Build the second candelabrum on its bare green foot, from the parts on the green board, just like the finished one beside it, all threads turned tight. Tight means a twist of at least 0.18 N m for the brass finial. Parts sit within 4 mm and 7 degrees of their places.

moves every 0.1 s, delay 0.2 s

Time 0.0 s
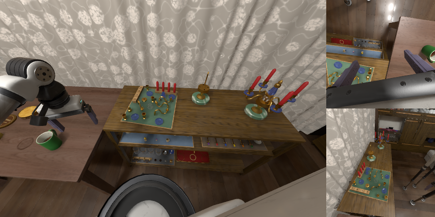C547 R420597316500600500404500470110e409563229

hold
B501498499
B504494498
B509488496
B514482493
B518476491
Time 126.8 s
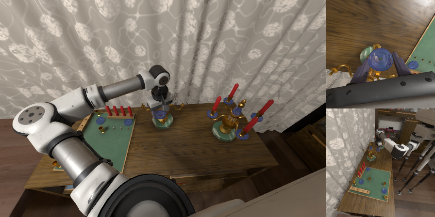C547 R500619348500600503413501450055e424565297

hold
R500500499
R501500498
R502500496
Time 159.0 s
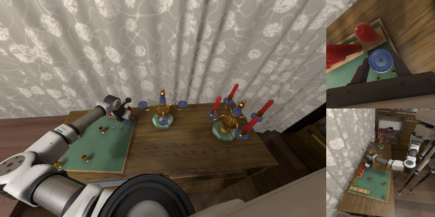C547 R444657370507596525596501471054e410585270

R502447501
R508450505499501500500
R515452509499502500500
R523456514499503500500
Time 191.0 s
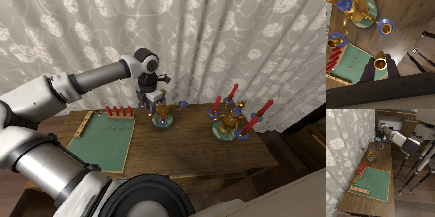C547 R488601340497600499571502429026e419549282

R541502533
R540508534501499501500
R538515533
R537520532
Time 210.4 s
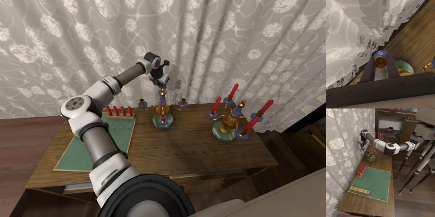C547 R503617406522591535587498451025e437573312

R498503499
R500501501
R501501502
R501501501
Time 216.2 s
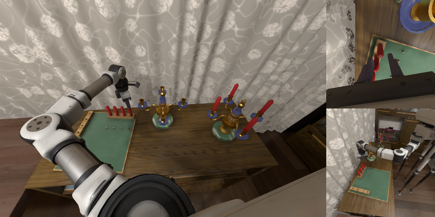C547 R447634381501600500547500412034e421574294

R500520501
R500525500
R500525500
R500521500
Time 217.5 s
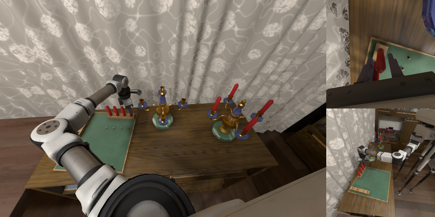C547 R447648382501600500547500412030e421581295

hold
R500500500500500500495
hold
R500499500500500500495
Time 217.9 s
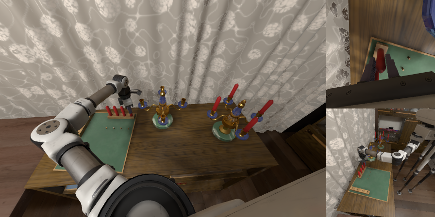C547 R447648382501600500547500412020e421581295

hold
hold
hold
R500488500500500500505
R500474500
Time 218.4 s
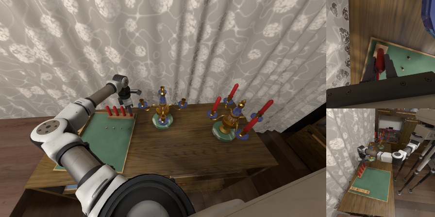C547 R447648382501600500547500412019e421581295

R502460501e500482499
R505453502e503479504
R513452506e507477508
R521456510500500501500e512477514
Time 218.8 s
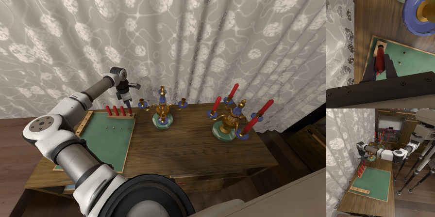C547 R448634382501600500547500412019e421575294

R529463514e517482520
R535468517500499501500
R539473518
R541475517
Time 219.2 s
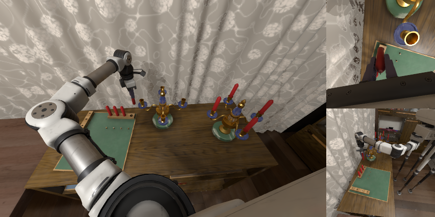C547 R458617387500600500547500412019e426566300

R542475515500499500500
R542475512500499501500
R543476508500499501500
R545477504
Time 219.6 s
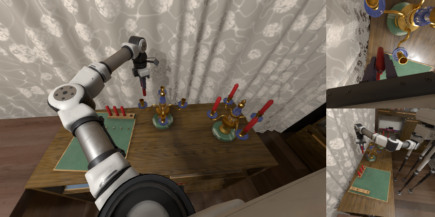C547 R476606393499600500549501413019e437560310

R547481498500499500500
R548486493500499501500
R548491487
R547495483500499500500
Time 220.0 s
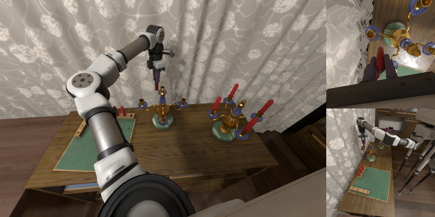C547 R496596394498600500550501413019e448555318

R545497478500499500500
R544498474
R543499473499499500500
R540501474499499501500
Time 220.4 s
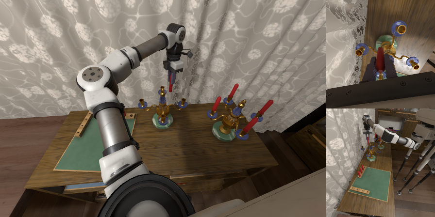C547 R517594385497600500551502414019e455552321

R529506481
R517511489
R507509495
hold
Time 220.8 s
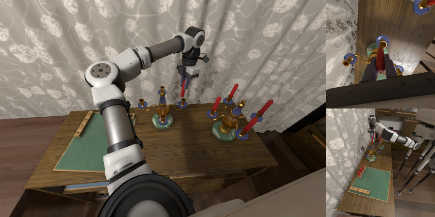C547 R531596376496600500551502414019e460550323

R500500500
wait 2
R501502500
R502503500
R502504501
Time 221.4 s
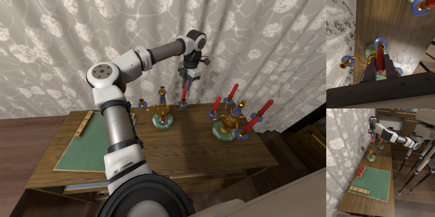C547 R532598375496600499551501414019e461551323

R502504501
R501504500
R500505500
R500505500
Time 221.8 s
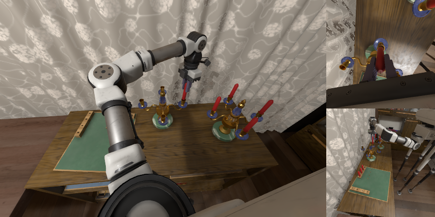C547 R533599375496600499551502414019e461552324

R500505500
R500505500
R499505500
R499505500
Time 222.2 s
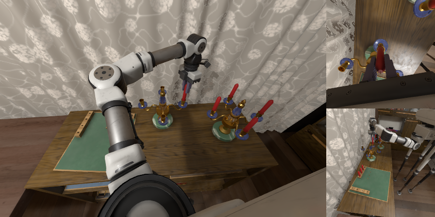C547 R533601375496600499551502414019e461553324

R500504500
R500504500
R500505500
R500505500
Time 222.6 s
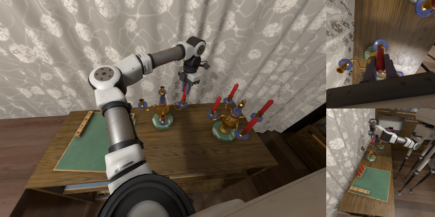C547 R533603375496600499551501414019e461554324

R500504500
R500503500
hold
hold
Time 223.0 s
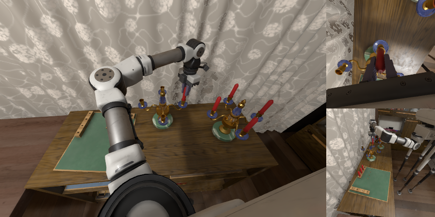C547 R533605375496600499551502414019e460555324

R500500500500500500515
hold
hold
hold
hold
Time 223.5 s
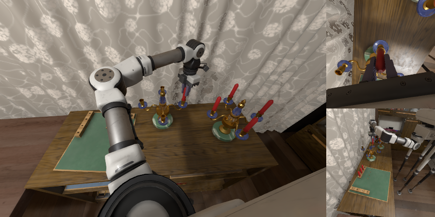C547 R533606375496600500551502414027e460555324

hold
hold
hold
hold
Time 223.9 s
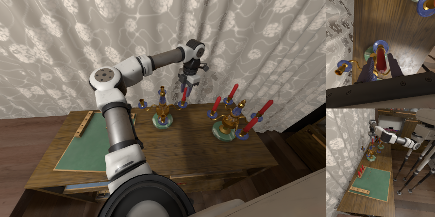C547 R533606375496600500551502414034e460555324

hold
hold
R500486500
R499471500
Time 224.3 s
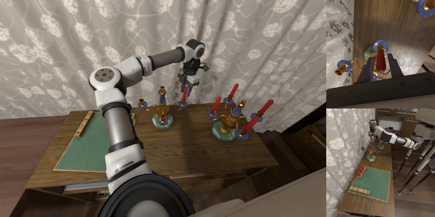C547 R533606375496600500551502414034e460555324

R495459503
R488457508
R473469516
R460487523
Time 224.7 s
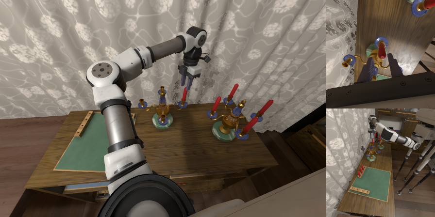C547 R532595376496600500551502414034e461550323

R454504525500501499500
R453515522
R453520519
R453522518
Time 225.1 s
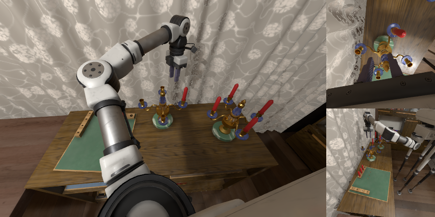C547 R517588384497600499551501414034e457548321

R453523516501501500500
R453524512
R453526508500501499500
R454528504
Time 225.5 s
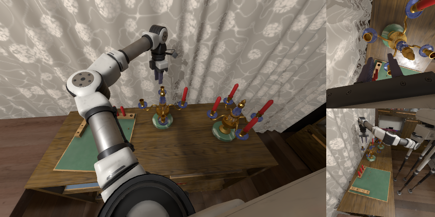C547 R494598393497600500550501413034e449554318

R454528499
R454528495501501500500
R454528492
R455528489500501500500
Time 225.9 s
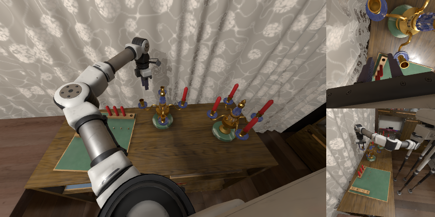C547 R474610394498600500549500413034e439560312

R456527486500501499500e476518477
R456527483
R457527482
R458525483500501500500
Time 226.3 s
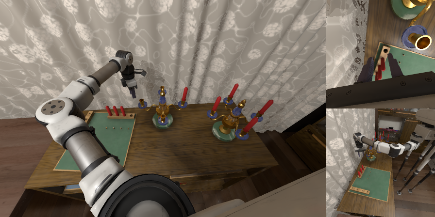C547 R456621390499600500548501412034e429567303

R466521486
R475515490
R487508495
hold
